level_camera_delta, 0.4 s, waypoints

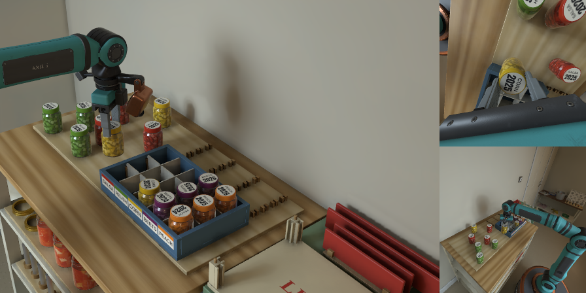R -264 782 1348, 0 100 0, 26 0 97, 49. Camera 946, 2 53 85, 100 -3 0

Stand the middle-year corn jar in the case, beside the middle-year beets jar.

R624462398501486500490
